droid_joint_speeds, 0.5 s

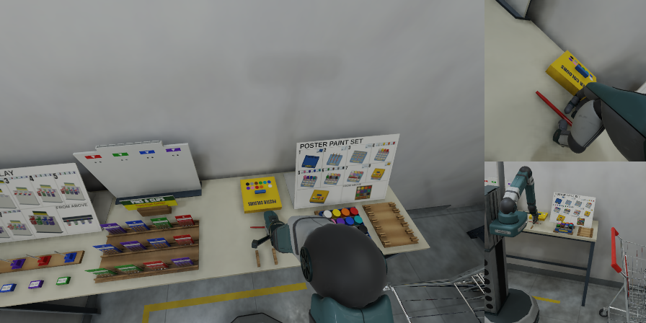R joints -85 53 111 -21 0, 92 540 -4, 0 0 -100, 9 100 0, 7, tips 17 31 106, 18 63 108, 6 43 74. Torso joints 730. Base. Head 83 52. Camera -51 248 825, 8 62 -78, 99 -12 0

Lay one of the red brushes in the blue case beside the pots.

[0.00, 0.00, 0.00, 0.00, 0.00, 1.00, 0.000, 0.007, 0.000, 0.001, -0.014, 0.000, 0.000, 0.000, 0.000, 0.000, 0.000, 0.000, 0.000, 0.00, 0.00]
